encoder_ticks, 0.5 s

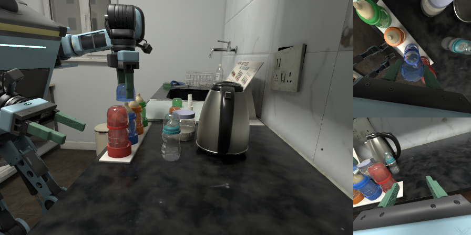R joints 86 63 -85 139 -5 -66 85, 504 -208 106, 92 18 -35, 19 -98 0, 72. L joints 125 8 -90 75 -82 93 -64, 537 -8 166, 1 -1 -100, 75 -67 1, 56. Torso joints 416. Base. Camera 856 -582 276, -25 93 -27, 96 27 3
3027,2767,1077,3635,1993,1298,3017,72,3466,2134,1027,2900,1112,3106,1318,56,416,0,0,2048

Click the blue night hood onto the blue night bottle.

3027,2767,1077,3635,1993,1298,3017,72,3424,2139,1003,2919,1079,3066,1328,45,416,0,0,2048
